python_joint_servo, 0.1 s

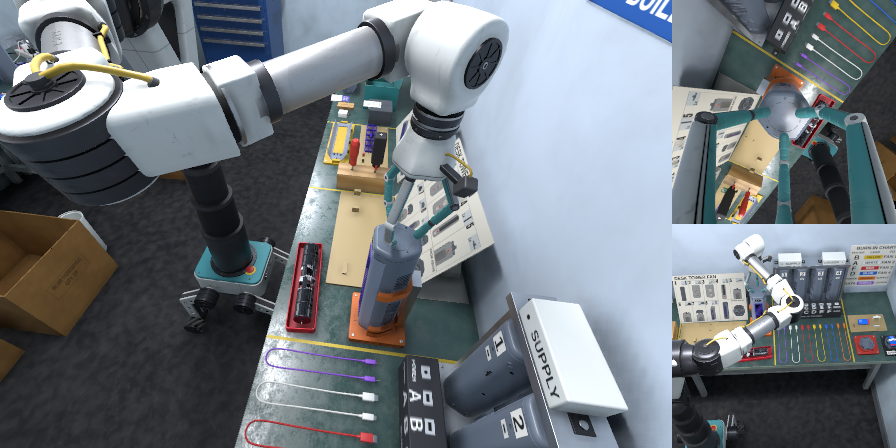R joints 83 58 -75 98 87 -99 -142, 588 -373 357, 0 1 -100, -100 -1 0, 41, tips 0 -29 198, 22 13 197, -22 13 197. Torso joints 480. Base. Camera 500 -735 754, -5 67 -74, 99 12 4
arm.servo_j([1.440, 1.014, -1.308, 1.705, 1.521, -1.727, -2.476])
arm.gripper.move(0.041)
arm.move_thumb(0.000, -0.029, 0.198)
arm.move_index(0.022, 0.013, 0.197)
arm.move_middle(-0.022, 0.013, 0.197)
torso.move(0.480)
base.move(0.000, 0.000, 0.000)

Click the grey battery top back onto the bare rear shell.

arm.servo_j([1.437, 1.013, -1.309, 1.704, 1.519, -1.724, -2.475])
arm.gripper.move(0.058)
arm.move_thumb(0.000, -0.036, 0.200)
arm.move_index(0.031, 0.018, 0.199)
arm.move_middle(-0.031, 0.018, 0.199)
